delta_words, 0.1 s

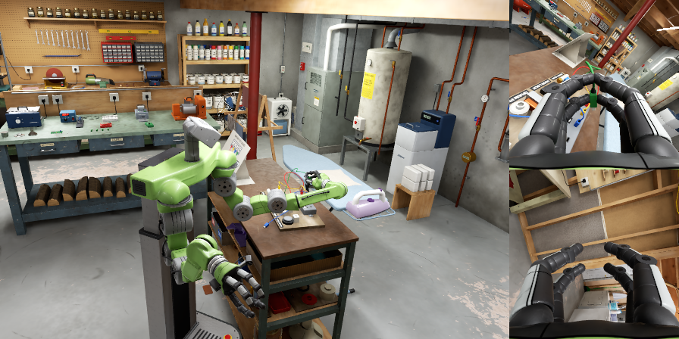R 26 699 752, 65 11 -76, -10 -97 -22, 30, tips 18 -23 147, 18 23 147, -18 23 147, -18 -23 147. L 330 828 1873, -44 11 89, 73 -54 43, 0, tips 19 4 147, 18 -5 146, -18 -11 146, -18 10 145. Base. Camera 1091, 1 39 92, 100 -4 0

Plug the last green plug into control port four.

L right 22 down 38 near 17 tipnear 3 cw 6 tipleft 15t500468477i500541468m500541470r500460471
